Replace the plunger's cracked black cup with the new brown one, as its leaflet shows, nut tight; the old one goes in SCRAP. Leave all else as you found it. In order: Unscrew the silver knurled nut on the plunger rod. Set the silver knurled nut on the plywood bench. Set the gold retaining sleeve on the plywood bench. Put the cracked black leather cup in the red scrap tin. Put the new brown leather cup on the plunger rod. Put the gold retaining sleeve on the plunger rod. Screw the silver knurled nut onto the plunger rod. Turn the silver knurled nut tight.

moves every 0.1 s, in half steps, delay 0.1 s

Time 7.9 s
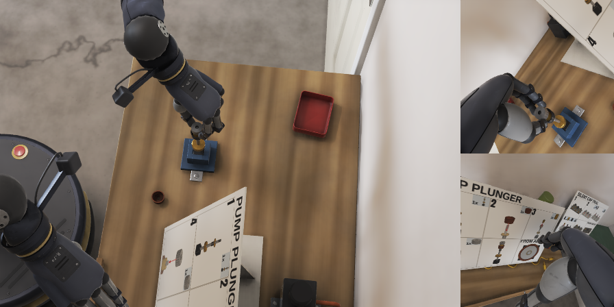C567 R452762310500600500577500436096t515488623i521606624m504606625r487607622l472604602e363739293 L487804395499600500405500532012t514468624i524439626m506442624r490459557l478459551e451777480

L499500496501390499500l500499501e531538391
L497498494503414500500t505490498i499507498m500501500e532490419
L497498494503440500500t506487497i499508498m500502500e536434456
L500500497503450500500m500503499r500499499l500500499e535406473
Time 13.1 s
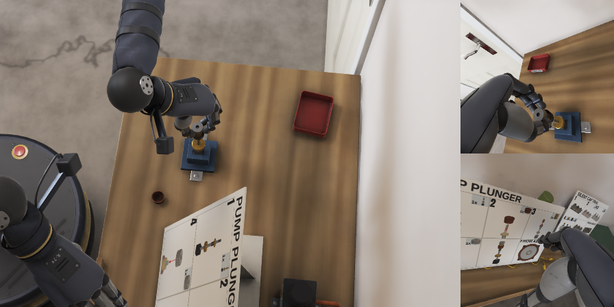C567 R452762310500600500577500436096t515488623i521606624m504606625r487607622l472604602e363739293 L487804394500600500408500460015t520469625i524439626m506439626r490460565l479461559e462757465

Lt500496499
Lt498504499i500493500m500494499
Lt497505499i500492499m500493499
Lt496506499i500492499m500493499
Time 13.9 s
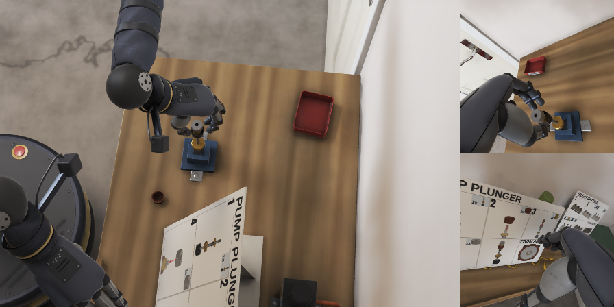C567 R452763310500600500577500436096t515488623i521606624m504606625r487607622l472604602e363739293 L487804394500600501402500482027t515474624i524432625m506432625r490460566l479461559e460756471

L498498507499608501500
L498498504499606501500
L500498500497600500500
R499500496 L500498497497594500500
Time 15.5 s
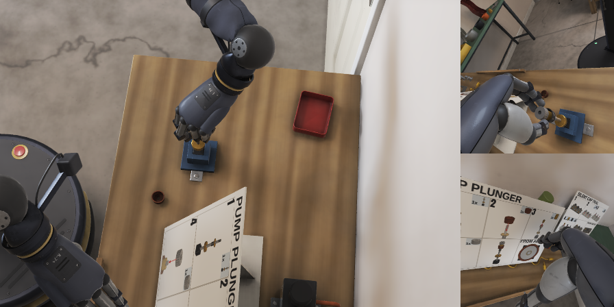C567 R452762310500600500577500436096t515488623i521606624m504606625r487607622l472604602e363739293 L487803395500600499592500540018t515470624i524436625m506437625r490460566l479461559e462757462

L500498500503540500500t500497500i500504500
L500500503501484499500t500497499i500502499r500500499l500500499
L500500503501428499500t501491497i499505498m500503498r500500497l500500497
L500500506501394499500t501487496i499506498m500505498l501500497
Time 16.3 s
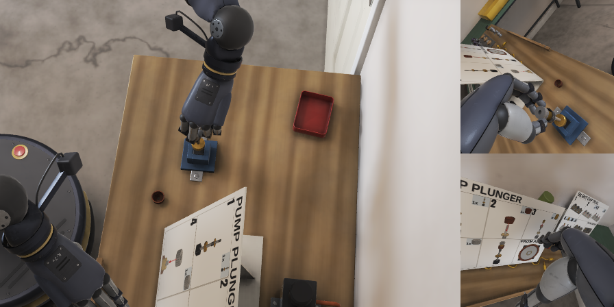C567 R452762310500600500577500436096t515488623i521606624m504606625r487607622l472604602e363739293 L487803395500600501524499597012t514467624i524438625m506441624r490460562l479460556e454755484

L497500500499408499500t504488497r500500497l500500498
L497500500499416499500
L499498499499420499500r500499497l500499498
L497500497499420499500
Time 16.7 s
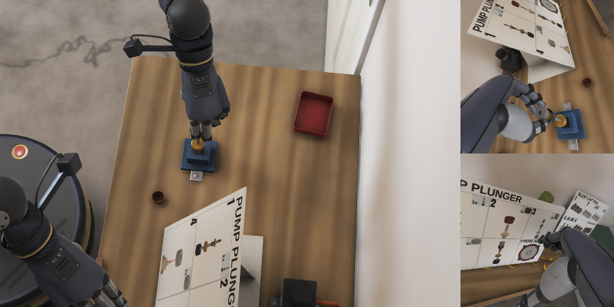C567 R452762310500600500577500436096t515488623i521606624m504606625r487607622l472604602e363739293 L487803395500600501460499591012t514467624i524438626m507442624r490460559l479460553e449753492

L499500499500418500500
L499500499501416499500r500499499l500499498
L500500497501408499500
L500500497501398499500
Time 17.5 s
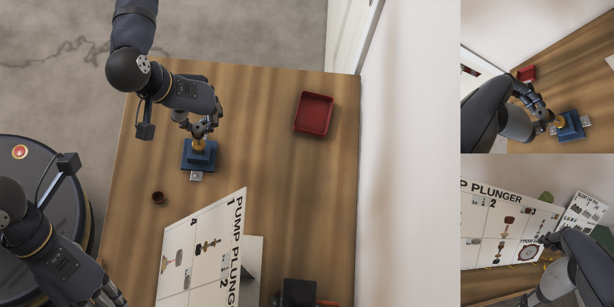C567 R452762310500600500577500436096t515488623i521606624m504606625r487607622l472604602e363739293 L486803395500600499410499457012t515467624i524438626m506442624r490458556l478458551e461757468

L499500499503434500500t501498500i500502500m500501500r500501500
L500498500503486500500t500501500i500499500m500499500e505478482
L499500501501546501500t500502500i500497500m500497500r500501500
L500500503501590501500t500503500i500496500m500496500e479478578
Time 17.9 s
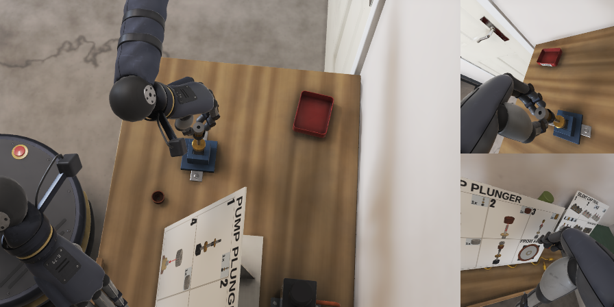C567 R452762310500600500577500436096t515488623i521606624m504606625r487607622l472604602e363739293 L487803394500600500411500454015t514469624i524436626m506441624r490459556l478458551e462753464

L500502503501608501500t500504500i500496500m500495500
L499500501500612500500
L499500501500608500500m500497500r500500501l500500501
L500498503499604501500r500500503
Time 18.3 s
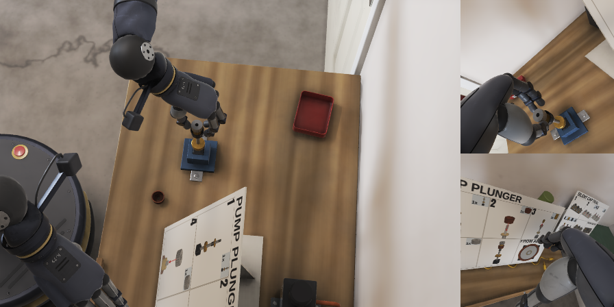C567 R452762310500600500577500436096t515488623i521606624m504606625r487607622l472604602e363739293 L486803395500600501406499534023t514473624i524432626m506436624r490459556l478458551e454752484

L501498501497594500500m501498501r500501504l501502505
L501498501497584500500t501501500m501498501r500501506l500501503
L501498501499580501500l501502505
L501498499499580501500m500499500r500500504l500501504
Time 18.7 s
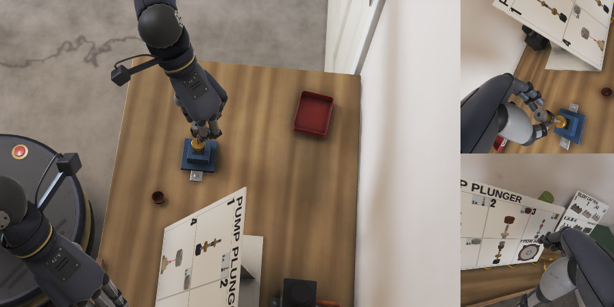C567 R452762310500600500577500436096t515488623i521606624m504606625r487607622l472604602e363739293 L486803395500600501447499585025t515473624i524432626m507433625r490460562l478460555e449752492

L501500499499580501500r500500502l501501504
L501500499499582501500r500500502l500500502
L501500501499586501500r500500502l500500501
L500498500499590501500t500498500i500503499m500502500l500500501
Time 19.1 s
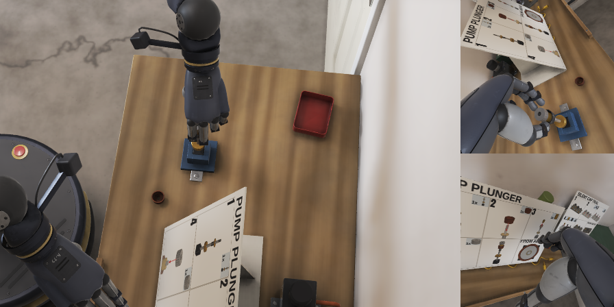C567 R452762310500600500577500436096t515488623i521606624m504606625r487607622l472604602e363739293 L487803395500600501506499600026t515473624i524432626m506433625r490460565l478461559e452753487

L500500497500598500500t500496499i500504499e536502435
L500500497500606500500t500499500i500503500m500501500
L501498499500610500500t500496500i500504500m500505500
L500500497500610500500i500504500
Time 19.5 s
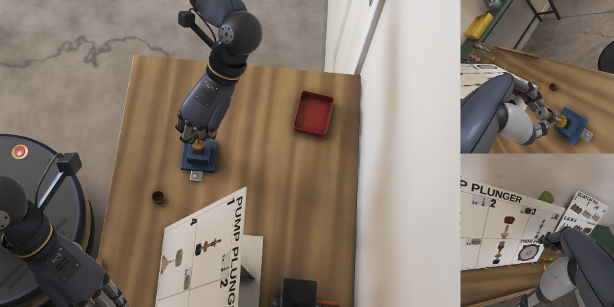C567 R452762310500600500577500436096t515488623i521606624m504606625r487607622l472604602e363739293 L487803395500600500575500567020t515471624i524436626m506435625r490460566l478461560e460755470

L499500499501574501500
Lt500499500i500501500m500500499
L500500503501468499500t500494498i499503499m500501499r500500499l501500499e494496527
L501500504501418499500t501489497i499506498m500504498r500500497l501500497
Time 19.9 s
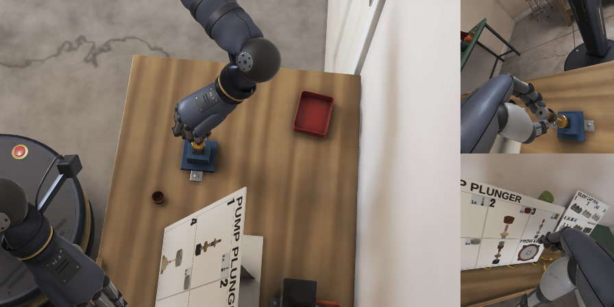C567 R452763310500600500577500436096t515488623i521606624m504606625r487607622l472604602e363739293 L487803394500600500587500548016t515469624i524437626m506439624r490460566l479461560e462755464

L500500506501394499500t501487496i499507497m500505498
L498500504501388499500i499509498m500505499r500500497e460488599
L497498500499394499500t503489497r500500497l501500497
L497500500499402499500t504489497i498509498
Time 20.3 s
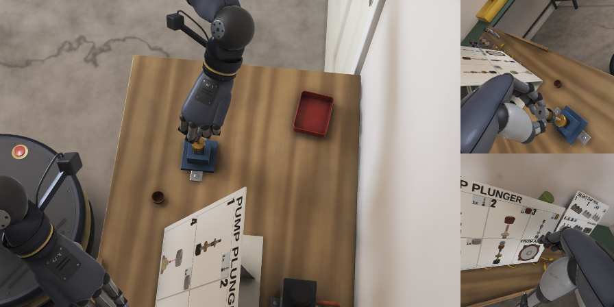C567 R452762310500600500577500436096t515488623i521606624m504606625r487607622l472604602e363739293 L487803395500600501527499596012t513467623i524438626m507441624r490460562l479461556e454753483

L497500500499406499500r500500497
L497500500499412499500r500500497l500500498
L499500499499418499500
L499500499499420499500
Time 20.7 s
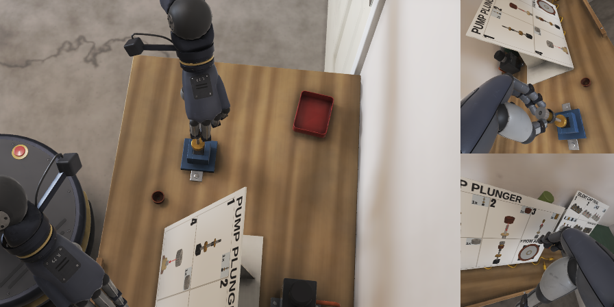C567 R452762310500600500577500436096t515488623i521606624m504606625r487607622l472604602e363739293 L487803395500600501462499592012t513467624i524439626m507442624r490460559l479461553e449752491

L499500499499420499500t505488496r500499498l500499498
L497500497500420500500
L497500497501412499500
L500500497501400499500t505488497r499499499l500499499
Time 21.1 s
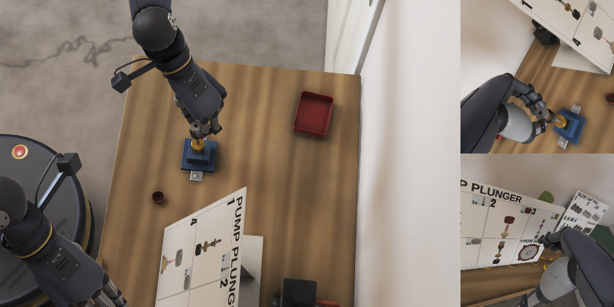C567 R452762310500600500577500436096t515488623i521606624m504606625r487607622l472604602e363739293 L486803395499600500415499553012t514467624i524438626m507442624r491459557l479460552e452753488

L500500497501392499500e545500419
L499500496501390499500
L500500497501388499500m499502499r500498499l500499500
L500500497501388499500e533502394
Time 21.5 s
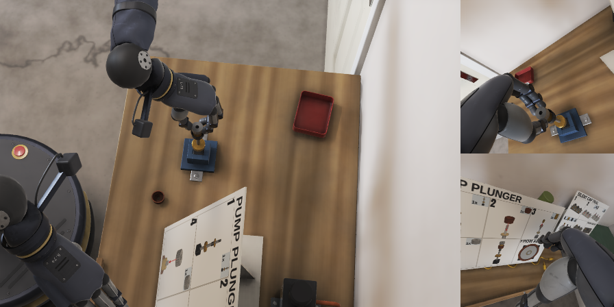C567 R452762310500600500577500436096t515488623i521606624m504606625r487607622l472604602e363739293 L486803395499600499404499473012t515468624i524438626m506442624r490458556l478459551e460754470

L499500496501422499500t504489497i499508497e521490422
L500500497504468499500
L500500500503492500500m500501499
Lt504488496m500502499
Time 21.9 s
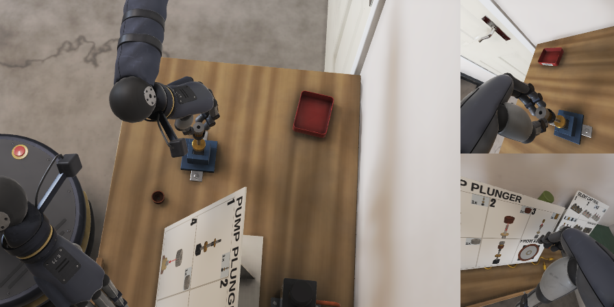C567 R452762310500600500577500436096t515488623i521606624m504606625r487607622l472604602e363739293 L486803395500600500419500441012t515467624i524438625m506443624r490457556l478458551e463753460

L500500497t504489497
L499500499t502495499i499504499m500501500
Lt500501500i499500500m500499500e501486501
L500500500500532500500t500502500i500499500m500498500e493476528
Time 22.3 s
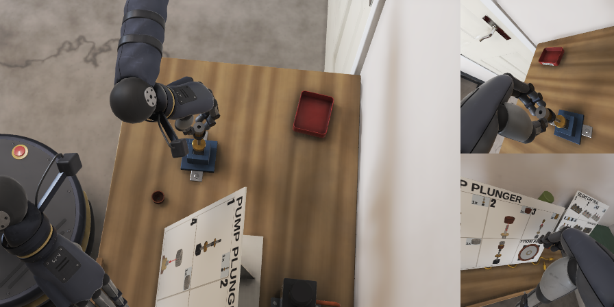C567 R452762310500600500577500436096t515488623i521606624m504606625r487607622l472604602e363739293 L486803395500600500419500441013t515467624i524437626m506442624r490457556l478458551e463751460

L500500500499580501500t500504500i500497500m500497500
L500500503499608501500t500504500i500497500m500496500
L498500504500616500500t500504500i500497499m500496500
L499500501500612500500i500498500m500497500
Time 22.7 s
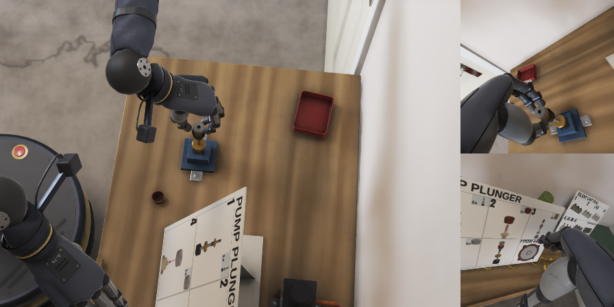C567 R452762310500600500577500436096t515488623i521606624m504606625r487607622l472604602e363739293 L486803395499600501400499510021t515472624i524434626m506438624r490457556l478458551e457750478

L500500500499604501500i500499500m500497501r500502502l500501502
L500498500497596500500m500497501r500502504l501502503
L501498501497586500500r500501503l500501504
L503500503499580501500m501498501r500501506l500501504
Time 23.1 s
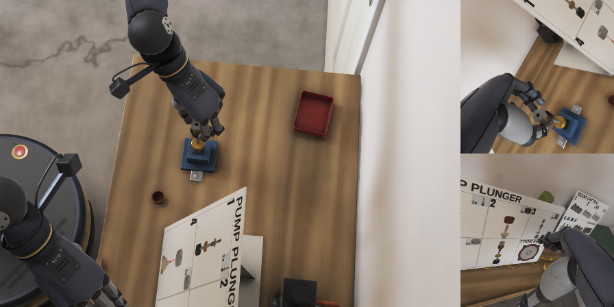C567 R452762310500600500577500436096t515488623i521606624m504606625r487607622l472604602e363739293 L486803395500600501433499574024t515473624i524433626m506434625r490459559l478460554e450751491

L503500500499578501500t500501501
L503500500499576501500r500500504
L501500499499578501500m500499500r500500502l501500502
L500500500499582501500t501498500i500502500m500501500r500500503l501501503e521500470
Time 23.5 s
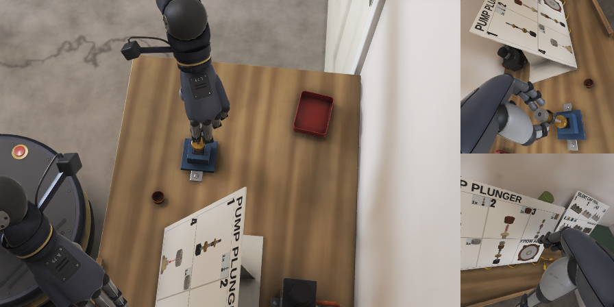C567 R452762310500600500577500436096t515488623i521606624m504606625r487607622l472604602e363739293 L487803395500600501493499600026t515474625i524433626m506433625r490459564l478460557e450752490

L500500500500590500500t501493498i499504499m500504499r500500501l501501502
L501498499500596500500t500494500i500506500m500505500r500500501l500501502
L500500497499604501500i500505500m500505500l500500501
L500500497499608501500t500501500i500504500
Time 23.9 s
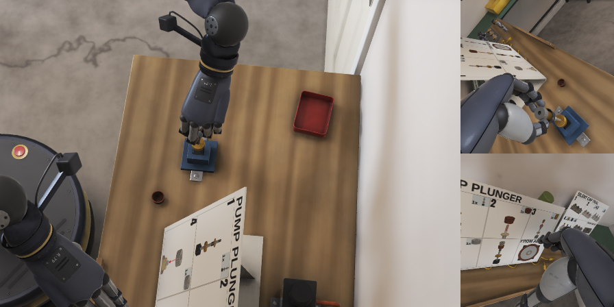C567 R452762310500600500577500436096t515488623i521606624m504606625r487607622l472604602e363739293 L487803395500600500554500584017t515469625i524437626m506438625r490459566l479461559e457753477

L499500499500574500500t500497498i499501499m500501499
L500500500503522500500t501491496i499502498m500502498r500500497l501500498
L498500504503460500500t501488496m500503498
L498500504501412499500t500490498i500504499r500500497l501500497
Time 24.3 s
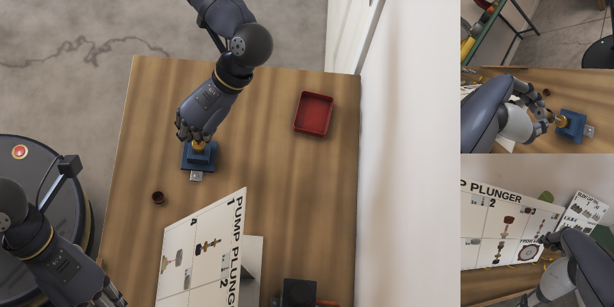C567 R452763310500600500577500436096t515488623i521606624m504606625r487607622l472604602e363739293 L487803395500600501562500579014t515467623i523437625m507438624r490460563l479461558e460754472

L498498504501396499500t501491498i499505499m499504499r500500497l501500497
L497498503499398499500m499505498
L499498499499404499500t502489497i499506498m499507498r500500497l500500498
L497498497499414499500r500500497l500500498
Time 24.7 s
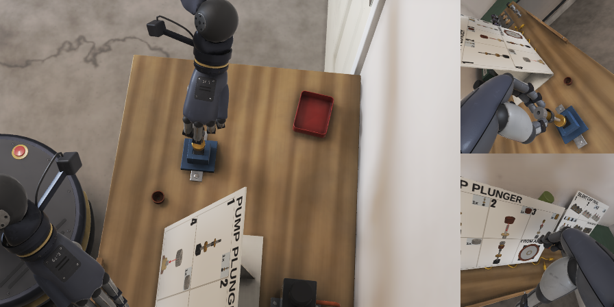C567 R452762310500600500577500436096t515488623i521606624m504606625r487607622l472604602e363739293 L487803395500600501500499600013t515467623i523438625m506439624r490460561l479461555e452753488

L499498499499420499500
L497498500500422500500i499506499r500499497l500499498
L499498499500420500500
L499500499499418499500e508494490
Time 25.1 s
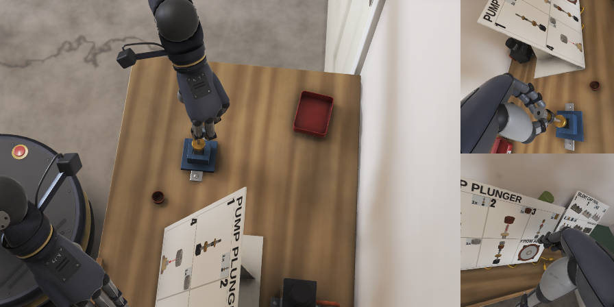C567 R452762310500600500577500436096t515488623i521606624m504606625r487607622l472604602e363739293 L487803395500600501437499578013t515467624i524438625m506439625r490459557l479460553e449752492

L500500497499414499500m500505498r499499499l500499499
L500500497500408500500
L500500497503402500500
L499500499503392500500t502488496r500499499l500499499
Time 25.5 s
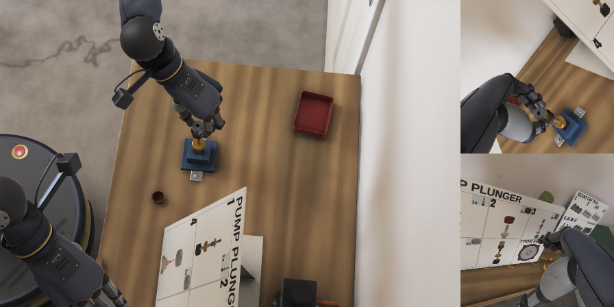C567 R452762310500600500577500436096t515488623i521606624m504606625r487607622l472604602e363739293 L486803395500600500404500528013t515467624i524439625m506439625r490458557l478459552e455752483

L500500497501386499500e546504399
L500500497501384499500
L499498499503396500500t502492498i499504499m500503499e530490402
L497500500504438502500t500498500i500501500m500501500e516482440
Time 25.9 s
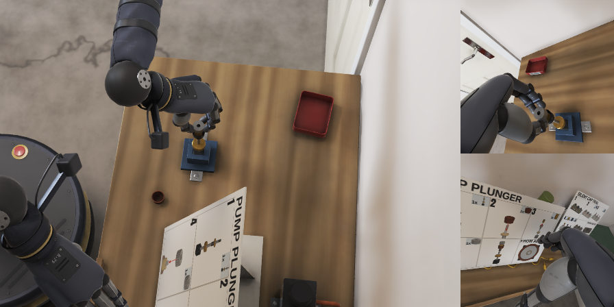C567 R452762310500600500577500436096t515488623i521606624m504606625r487607622l472604602e363739293 L487803394501600499414500448013t515467624i524438625m506439625r490458556l478458551e463752462

Re500496500 L499498501503492500500t500501500i500499500m500499500e502476487
L500500503501554501500t500502500i500498500m500498500
L498500504500598503500t500503500i500496500m500496500
L498500504500614503500t500503500
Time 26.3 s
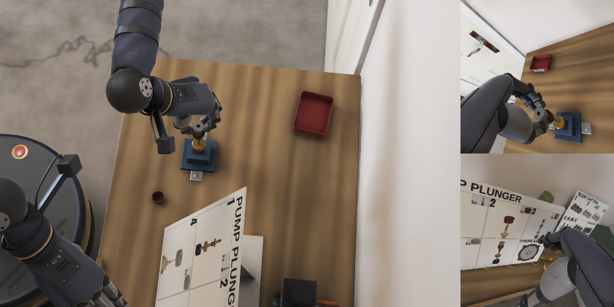C567 R452762310500600500577500436096t515488623i521606624m504606625r487607622l472604602e363739293 L486803395500600500401500487020t514470624i524435626m506436625r490458556l478458551e461750470

L500500503500616500500
L499500501500610500500i500499500m500498500r500501501l500501501
L499500501500602500500m500499500
L501498501497592500500i500499500r500501502
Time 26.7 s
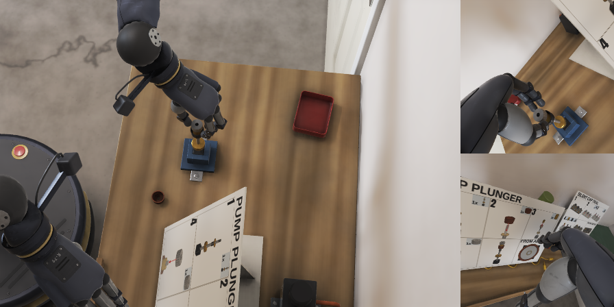C567 R452762310500600500577500436096t515488623i521606624m504606625r487607622l472604602e363739293 L486803395500600502417499555023t515472624i524434626m506434625r490458557l478459552e452751488

L501498501497584500500t500501500m500499500r500501504l500500503e482496530
L501500501499580501500
L501500501499578501500t500501500r500502503l501501503
L503500500499578501500t500501500r500502503l501500502
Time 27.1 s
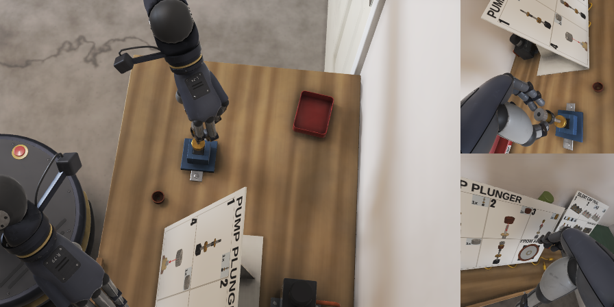C567 R452762310500600500577500436096t515488623i521606624m504606625r487607622l472604602e363738293 L486803395500600501464499593024t514473624i524433626m506433625r490460561l478459555e449750491

L501498499499578501500t501499500i500502500m501502500r500500506l501501505
L501500499499584501500t501497500i500503500r500499504
L501500499500594500500t501500500i500502500m500501500r500499503
L501500499500602500500t500497500i500505499m500505500
